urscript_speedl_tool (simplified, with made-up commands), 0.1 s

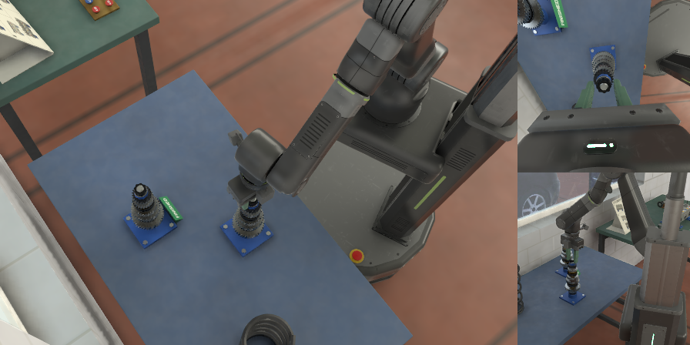R 73 1163 459, 0 100 0, 81 0 58, 36. Base. Camera 1397, 7 91 41, 100 -7 0

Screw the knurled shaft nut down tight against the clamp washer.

speedl(in_tool([0.006, 0.005, 0.004, 0.00, 0.01, -2.07]), a=5)
rq_move(171)
set_base([0.000, 0.000, 0.00])
